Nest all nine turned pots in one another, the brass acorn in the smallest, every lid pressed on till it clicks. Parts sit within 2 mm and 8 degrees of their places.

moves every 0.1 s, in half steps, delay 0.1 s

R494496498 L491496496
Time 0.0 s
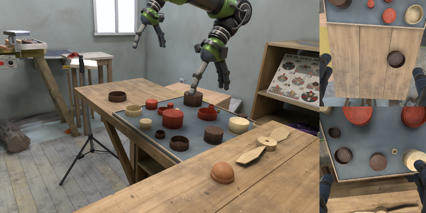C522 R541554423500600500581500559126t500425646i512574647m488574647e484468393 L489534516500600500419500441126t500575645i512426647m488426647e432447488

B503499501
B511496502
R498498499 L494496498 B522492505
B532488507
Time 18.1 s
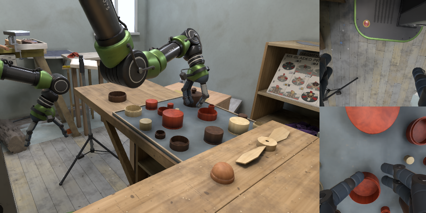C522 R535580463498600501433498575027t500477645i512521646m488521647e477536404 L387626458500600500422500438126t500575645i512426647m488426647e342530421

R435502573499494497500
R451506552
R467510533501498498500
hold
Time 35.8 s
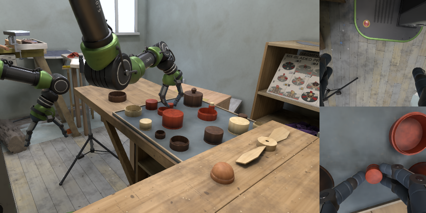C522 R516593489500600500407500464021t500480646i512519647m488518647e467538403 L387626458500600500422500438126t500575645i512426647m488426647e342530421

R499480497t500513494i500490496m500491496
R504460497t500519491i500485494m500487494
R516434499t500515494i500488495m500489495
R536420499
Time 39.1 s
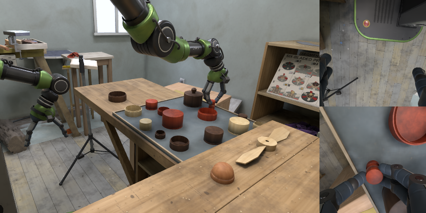C522 R564588492495600498407495464017t500483644i512518647m488517646e495517421 L387626458500600500422500438126t500575645i512426647m488426647e342530421

R499504497t500521491i500480492m500481492
R499510497t500525488i500477490m500478490
R499514497t500526487i500476489m500477490
R500516500
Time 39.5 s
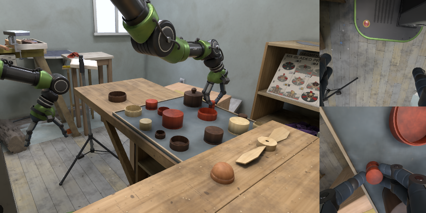C522 R564590492495600498407495464017t500483644i512517646m488516646e495517421 L387626458500600500422500438126t500575645i512426647m488426647e342530421

R500516500
R499520497
hold
R497516496500500500500
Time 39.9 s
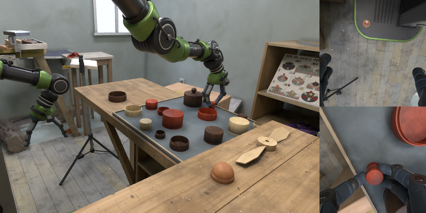C522 R564591492496600499407495464016t500484644i512518646m488517646e496516422 L387626458500600500422500438126t500575645i512426647m488426647e342530421

R497516496
hold
hold
R495488496t500522490i500478491m500479491
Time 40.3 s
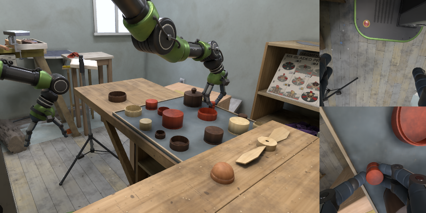C522 R564591492496600499407496464016t500484644i512518646m488517646e496516422 L387626458500600500422500438126t500575645i512426647m488426647e342530421

R493460492t500521492i500479492m500480492
R483434479500502500500t500520492i500480492m500481492
R469420463500506500500t500519492i500481493m500482493
R446428437500512500500i500482493m500483493
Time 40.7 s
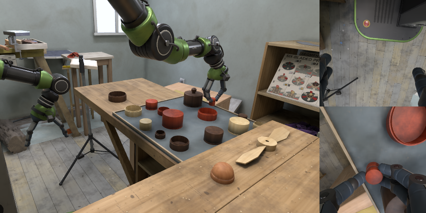C522 R563584491496600499407496464017t500483645i512517646m488516646e494519419 L388626459500600500422500438126t500575645i512426647m488426647e342530421

R430442418500516500500t500519492i500483493
R421462405500520500500m500484493
R418476402499520502500
R417488399499522502500t500518493m500484494
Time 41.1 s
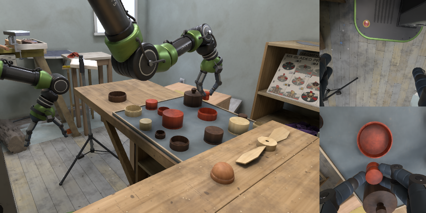C522 R551574477496600500404497474017t500483645i512517646m488516646e484531408 L387626458500600500422500438126t500575645i512426647m488426647e342529421

R415492398499524502500
R415496398497524501500
R415498398497524501500
R415500398497524501500
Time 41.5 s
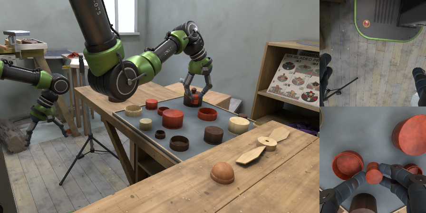C522 R536573459496600500401496487017t500483645i512517646m488516646e472541393 L387626458500600500422500438126t500575645i512426647m488426647e342530421

R415502398499524502500
R415502398499524502500
R415504398499524502500
R416510401499522502500
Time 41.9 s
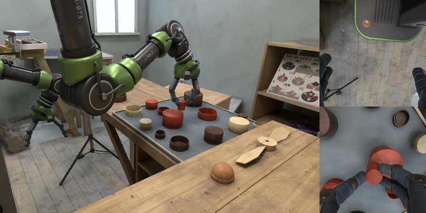C522 R522573442496600501400496502017t500483645i512517646m488516646e459545378 L387626458500600500422500438126t500575645i512426647m488426647e342530421

R420520403499520502500
R429534416499514502500
R444544432499510502500
R463546456499506502500
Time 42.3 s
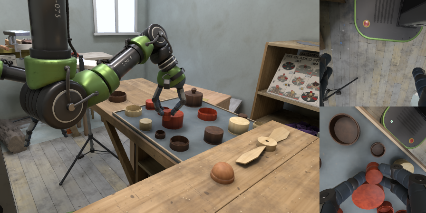C522 R508577425496600502401496513017t500483645i512517646m488516646e447546361 L387626458500600500422500438126t500575645i512426647m488426647e342530421

R480540477
R493526492
hold
hold
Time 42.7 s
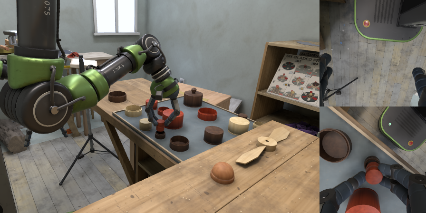C522 R505584421495600501401495515017t500482645i512517646m488516646e442544354 L387626458500600500422500438126t500575645i512426647m488426647e342530421

hold
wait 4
R502500501
hold
hold
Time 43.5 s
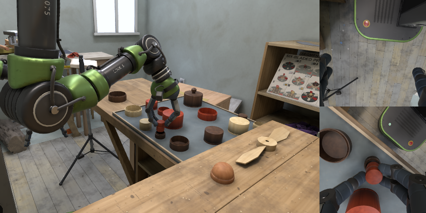C522 R505584421495600501401495515017t500482645i512517646m488516646e442544354 L387626458500600500422500438126t500575645i512426647m488426647e342530421

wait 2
R498502499500500496500
R498506499499500493500
R498508499
R498510499
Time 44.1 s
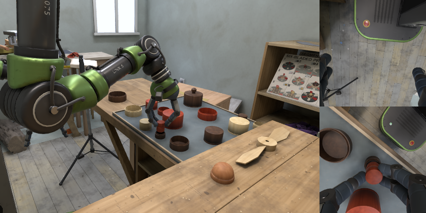C522 R505584421497600501401497515017t500482645i512517646m488516646e442544353 L387626458500600500422500438126t500575645i512426647m488426647e342530421

R498510499
R498510499
R500508500
R500508500
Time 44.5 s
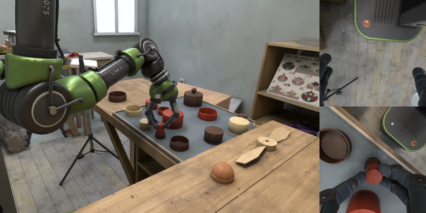C522 R505586421498600501401498515017t500482645i512517646m488516646e441544352 L387626458500600500422500438126t500575645i512426647m488426647e342530421

R500510500
R502512501
R502512501
R502512501
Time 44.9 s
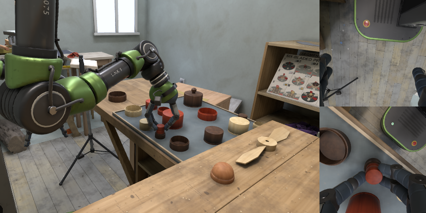C522 R505588421498600501401498515017t500482645i512517646m488516646e441544352 L387626458500600500422500438126t500575645i512426647m488426647e342530421

hold
R500504500
hold
hold
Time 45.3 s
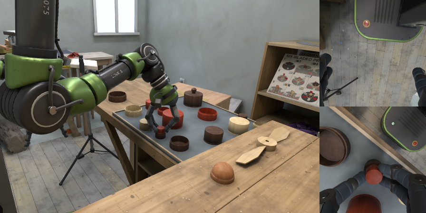C522 R505589421498600501401498515017t500482645i512517646m488516646e441544352 L387626458500600500422500438126t500575645i512426647m488426647e342530421

Rt500509497i500492497m500492497
R500500500500498500500t500500501i500499500m500499500
Rt500499500i500501500m500502500
Rt500498500i500503500m500503500
Rt500497499i500504500m500504500
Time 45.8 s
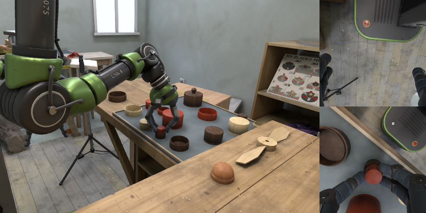C522 R505589422498600501401498514020t500481646i512518646m488517646e441544352 L387626458500600500422500438126t500575645i512426647m488426647e342530421

R498498499t500492500i500508500m500509500
R498482499t500489500i500510500m500511500
R502464501500502500500
R520450509t500495500m500505500
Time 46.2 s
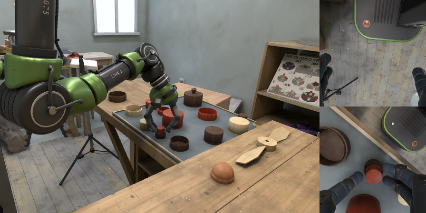C522 R505589421498600501401498514034t500474645i512525646m488525646e441544352 L387626458500600500422500438126t500575645i512426647m488426647e342530421

R543444522
R572456536
R595472547
R609488551498500499500
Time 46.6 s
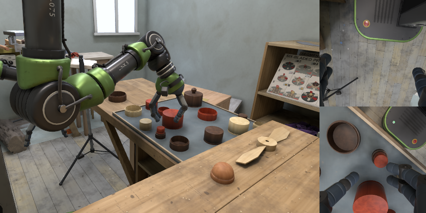C522 R511580425498600501401498515044t500469645i512530646m488530646e445545359 L387626458500600500422500438126t500575645i512426647m488426647e342530421

R613494555
R611498555
R611498555
R612498553
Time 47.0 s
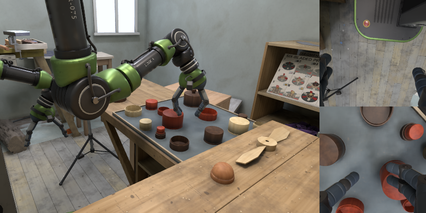C522 R531579434498600500401498515044t500469645i512530646m488530646e458546375 L387626458500600500422500438126t500575645i512426647m488426647e342530421

R612496553
R610496554500500496500
R610498554
R610498554
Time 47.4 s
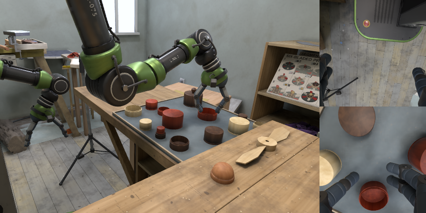C522 R551578444498600500401498515044t500469645i512530646m488530646e473541389 L387626458500600500422500438126t500575645i512426647m488426647e342530421

R612498553
R610496554
R608498553
R599500549
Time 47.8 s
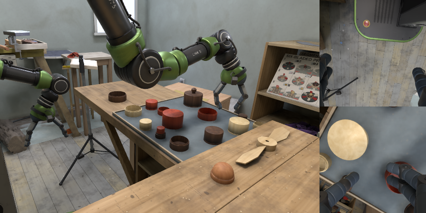C522 R571579454499600499401499515044t500469645i512530646m488530646e489533400 L387626458500600500422500438126t500575645i512426647m488426647e342530421

R585504540
R562510529
R538516518
R517514510
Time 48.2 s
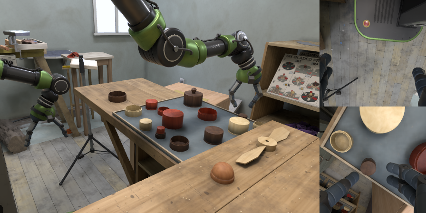C522 R587579461499600499401499515044t500469645i512530646m488530646e503520410 L387626458500600500422500438126t500575645i512426647m488426647e342530421

hold
hold
R498498499501500498500
hold
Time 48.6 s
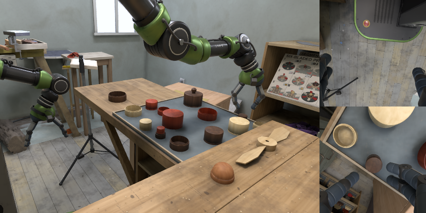C522 R589581463499600500401499515044t500469645i512530646m488530646e505517411 L387626458500600500422500438126t500575645i512426647m488426647e342529421

R499500497
R497512496500504500500
R497524496500508500500
R496538498501516498500
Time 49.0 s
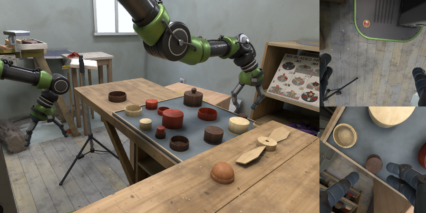C522 R589582462500600500401500515044t500469645i512530646m488530646e505517411 L387626458500600500422500438126t500575645i512426647m488426647e342530421

R496544498501518498500
R498542499501518498500
R498534499500512500500
R498520499
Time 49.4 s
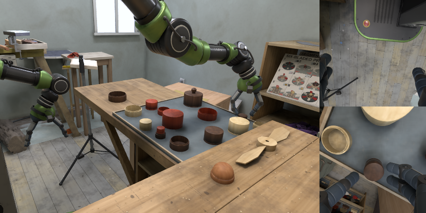C522 R589589462500600500403500525044t500469645i512530646m488530646e506515413 L387626458500600500422500438126t500575645i512426647m488426647e342530421

hold
hold
hold
hold
hold
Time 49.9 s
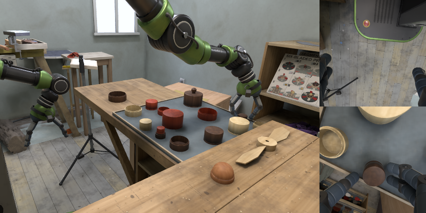C522 R589592462500600500404500528044t500469645i512530646m488530646e507513414 L387626458500600500422500438126t500575645i512426647m488426647e342530421

hold
R497498496
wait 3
R498500499t500504500i500496500m500496500
Rt500505500i500495500m500495500
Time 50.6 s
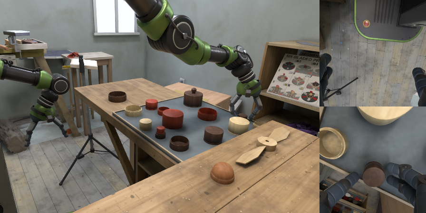C522 R589592462500600500404500528044t500469645i512530646m488530646e507514414 L387626458500600500422500438126t500575645i512426647m488426647e342530421

R498500499
Rt500505500i500495500m500495500
Rt500505500i500495500m500495500
Rt500505500
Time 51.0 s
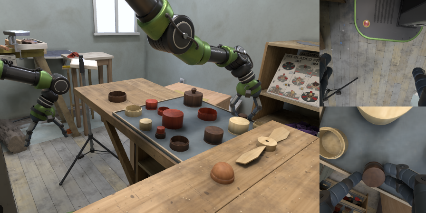C522 R589592462500600500404500528034t500474645i512525646m488525646e507513414 L387626458500600500422500438126t500575645i512426647m488426647e342530421

Rt500499500i500495500m500499500
R498496499t500505498i500497499m500497499
R496482498t500514495i500490497m500489497
R491464496t500524490i500485494m500483494
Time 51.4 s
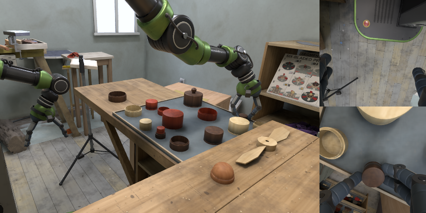C522 R589592462500600500404500528029t500476645i512522647m488523646e507513414 L387626458500600500422500438126t500575645i512426647m488426647e342530421

R476448486t500524490i500482493m500481493
R452440475i500481493m500481493
R425446462
R403458452
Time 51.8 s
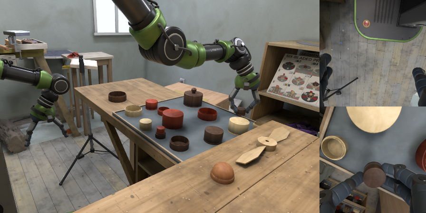C522 R584584460501600500404501528026t500479644i512522646m488522646e502520410 L387626458500600500422500438126t500575645i512426647m488426647e342530421

R390474446
R387484445499502502500
R387492445
R387498445500500504500
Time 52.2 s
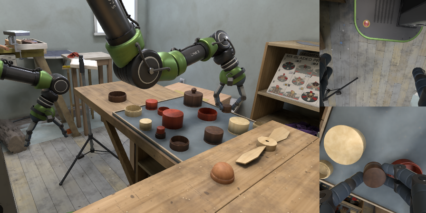C522 R565579451501600501404501528026t500479644i512522646m488522646e486534399 L387626458500600500422500438126t500575645i512426647m488426647e342530421

R387500445
R387500445
R385500444
R385502444498500504500
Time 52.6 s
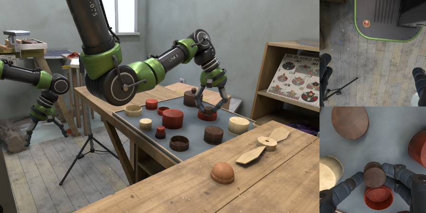C522 R545579441500600501404499528026t500479644i512522646m488522646e471542388 L387626458500600500422500438126t500575645i512426647m488426647e342530421

R387502445
R387500445
R387500445t500521492
R389500444501502503500
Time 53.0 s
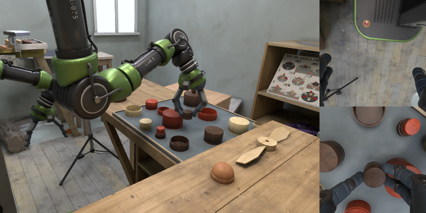C522 R525579431499600501404499528026t500479644i512522646m488522646e457546374 L387626458500600500422500438126t500575645i512426647m488426647e342530421

R400504449
R414508457
R438514468
R461518479
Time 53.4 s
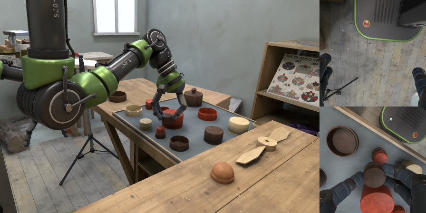C522 R508580423498600501404498529026t500479644i512522646m488522646e446545360 L387626458500600500422500438126t500575645i512426647m488426647e342530421

R482514491
R493508497
R498502499499500502500
hold
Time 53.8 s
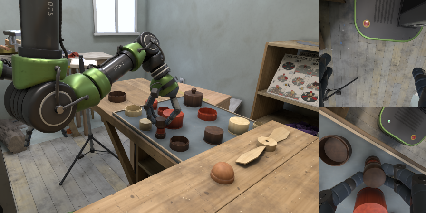C522 R505582421498600501404498529026t500479644i512522646m488522646e443545355 L387626458500600500422500438126t500575645i512426647m488426647e342530421

R500500500
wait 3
R501502503
hold
hold
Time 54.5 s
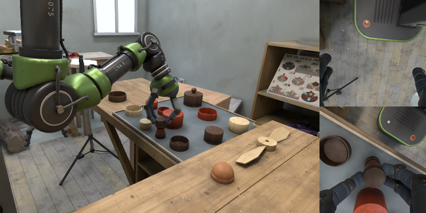C522 R505582421497600501404497529026t500479644i512522646m488522646e444545355 L387626458500600500422500438126t500575645i512426647m488426647e342530421

hold
hold
R501502498502500501500
R503506499
R501508498
